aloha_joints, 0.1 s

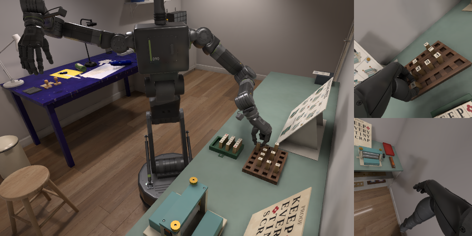R joints 10 107 15 101 102 -74 15, 394 -463 480, 0 0 -100, 100 0 0, 96, tips 15 -12 123, 21 106 124, 4 106 125, -13 107 122, -28 104 102. L joints 23 48 -33 95 16 -81 76, 474 407 56, 0 0 -100, -67 -74 0, 4, tips 15 -32 124, 16 -58 126, 6 -43 72, -10 -40 64, -21 -39 58. Torso joints 383. Base. Camera 1251 -74 722, -85 10 -52, 13 99 -3
[0.401, 0.832, -0.575, 1.666, 0.280, -1.416, 1.331, 0.04, 0.015, -0.032, 0.124, 0.016, -0.058, 0.126, 0.006, -0.043, 0.072, -0.010, -0.040, 0.064, -0.021, -0.039, 0.058, 0.169, 1.860, 0.260, 1.761, 1.787, -1.294, 0.266, 1.00, 0.015, -0.012, 0.123, 0.021, 0.106, 0.124, 0.004, 0.106, 0.125, -0.013, 0.107, 0.122, -0.028, 0.104, 0.102, 0.383, 0.000, 0.000, 0.000]

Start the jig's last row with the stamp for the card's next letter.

[0.401, 0.832, -0.575, 1.666, 0.280, -1.416, 1.331, 0.00, 0.016, -0.045, 0.120, 0.017, -0.047, 0.122, 0.006, -0.043, 0.069, -0.010, -0.040, 0.061, -0.020, -0.040, 0.055, 0.169, 1.860, 0.260, 1.761, 1.787, -1.294, 0.266, 1.00, 0.015, -0.012, 0.123, 0.021, 0.106, 0.124, 0.004, 0.106, 0.125, -0.013, 0.107, 0.122, -0.028, 0.104, 0.102, 0.383, 0.000, 0.000, 0.000]
